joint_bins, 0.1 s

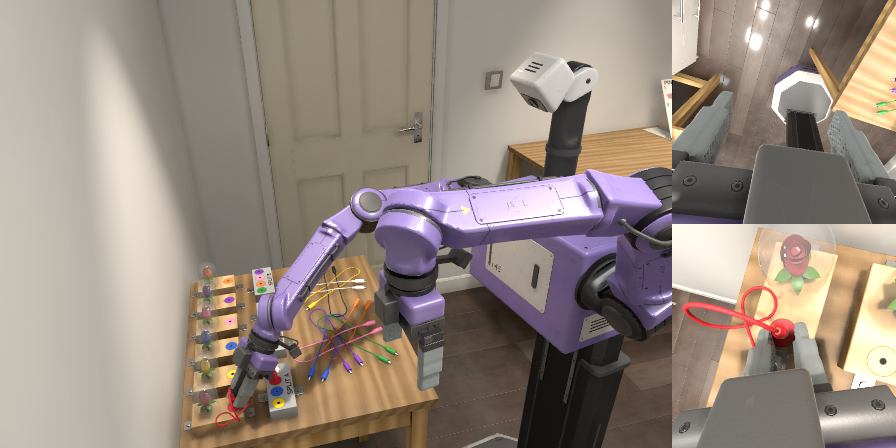R joints 98 11 51 51 -65 -39 36, 758 -103 48, 56 16 -81, 28 -96 0, 21. L joints 158 16 20 73 14 -109 48, 532 249 381, 0 0 -100, 0 -100 0, 94. Torso joints 759. Base. Camera 798 718 882, -30 -83 -47, -93 36 -6

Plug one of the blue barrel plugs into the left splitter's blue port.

128 128 128 128 128 128 128 58 127 128 128 127 128 128 128 255 128 128 128 128
